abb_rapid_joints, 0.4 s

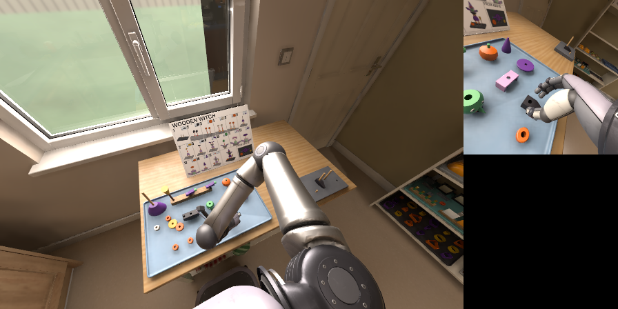R joints 87 21 47 125 57 99 32, 341 -111 55, 38 0 -93, 1 -100 0, 30, tips 13 18 104, 20 60 105, 6 61 105, -9 34 55. Torso joints 827. Base. Head -23 49. Camera 123 -32 718, 61 -26 -75, -40 -92 0
MoveAbsJ [87.0,21.0,46.7,124.6,56.7,99.0,31.6], vmax, fine, tool0;
g_MoveTo 30.2;
Set_thumb [13.0,17.9,104.4];
Set_index [19.9,60.4,105.1];
Set_middle [5.6,60.8,105.3];
Set_ring [-8.7,34.1,55.3];
Set_torso [827.4];
Set_base [0.0,0.0,0.0];
Set_head [-23.4,48.6];

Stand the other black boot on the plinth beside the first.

MoveAbsJ [85.4,21.1,44.3,122.4,53.8,96.8,31.3], vmax, fine, tool0;
g_MoveTo 37.6;
Set_thumb [13.0,13.9,104.4];
Set_index [19.9,64.4,105.1];
Set_middle [5.6,64.8,105.3];
Set_ring [-8.7,34.1,55.4];
